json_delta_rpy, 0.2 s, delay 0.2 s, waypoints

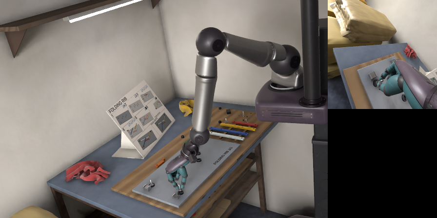R 414 361 819, -1 0 -100, 92 39 0, 0, tips 15 35 124, 16 54 126, 6 43 72, -10 40 64, -21 39 58. Base. Camera -252 1378 1661, 50 -77 -38, -86 -47 -18

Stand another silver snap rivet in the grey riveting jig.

{"arm": {"position": {"x": 1.2, "y": -0.3, "z": -11.0}, "thumb": {"thumb_x": 0.3, "thumb_y": 2.3, "thumb_z": -0.6}, "index": {"index_x": 0.5, "index_y": -3.1, "index_z": -0.4}, "middle": {"middle_x": 0.0, "middle_y": -0.2, "middle_z": 0.3}, "ring": {"ring_x": 0.0, "ring_y": 0.1, "ring_z": -0.3}, "little": {"little_x": 0.1, "little_y": 0.0, "little_z": -0.2}}, "base": {"forward": 0.6, "left": -0.9, "turn_left": 0.0}}
